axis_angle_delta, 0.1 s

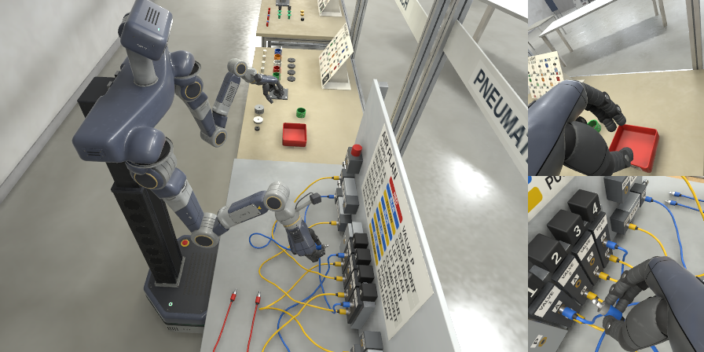R 572 -283 1058, 55 29 -78, 15 -96 -25, 9, tips 15 36 123, 23 60 124, 5 60 124, -10 43 56, -22 42 51. L 411 453 1103, 32 -8 -94, -78 -60 -21, 27, tips 15 -26 124, 23 -68 125, 6 -68 126, -10 -41 66, -22 -39 60. Base. Camera 405 -842 1981, -2 68 -74, 100 5 2

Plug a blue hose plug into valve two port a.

right position: 0.3 -1.2 -1.6; rotation: -0.43 0.72 -0.54 7.5; gripper: 0.0; thumb: 0.2 1.9 -0.8; index: -0.2 -1.0 -0.3; middle: 0.0 -1.0 -0.4; ring: 0.0 0.0 0.0; little: 0.1 -0.1 0.1
left position: 0.0 0.0 0.0
